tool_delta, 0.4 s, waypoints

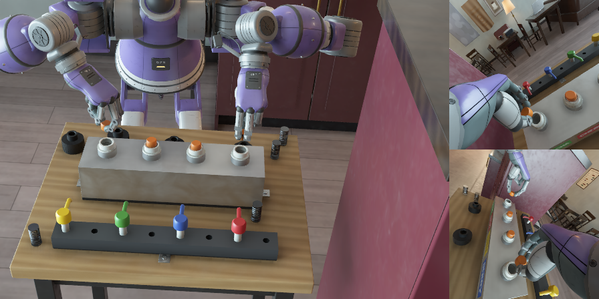R -219 785 1052, 1 100 -1, 86 -1 -51, 15, tips 15 33 124, 24 64 125, 7 61 125, -10 42 56. L 82 785 1045, 0 100 0, 2 0 100, 16, tips 15 -32 124, 24 -62 125, 6 -62 125, -10 -43 56. Base. Camera 1789, 3 63 78, 100 -5 0

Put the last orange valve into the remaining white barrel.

R498498524500500500485t501510497i499494498m500497499r500500500 L501499525500500500485t500490497i499503499m500506498r500500500 B500500500
